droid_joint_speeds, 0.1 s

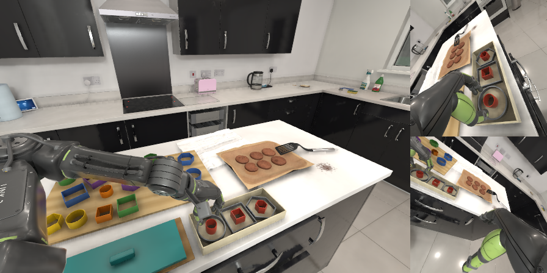R joints 84 55 -42 106 -88 95 -170, 449 -230 1197, 0 0 -100, 76 65 0, 96, tips 15 -12 123, 21 106 124, 4 106 125, -13 107 122, -28 104 102. L joints 116 72 -118 137 61 -57 57, 398 216 1008, 1 -1 -100, -95 31 -2, 41, tips 15 -19 124, 24 -75 126, 7 -75 125, -10 -40 64, -22 -40 57. Torso joints 443. Base. Camera 101 47 1441, 76 46 -46, 52 -86 0

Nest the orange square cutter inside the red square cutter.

[0.03, -0.02, 0.00, -0.02, 0.01, 0.02, 0.00, 0.00, 0.000, 0.000, 0.000, 0.000, 0.000, 0.000, 0.000, 0.000, 0.000, 0.000, 0.000, 0.000, 0.000, 0.000, 0.000, 0.75, 0.53, -0.45, -0.06, 0.27, -0.28, -0.12, 0.46, 0.000, 0.000, 0.000, 0.000, 0.000, 0.000, 0.000, 0.000, 0.000, 0.000, -0.002, 0.010, 0.000, 0.000, 0.000, -0.010, 0.000, 0.000, 0.00]
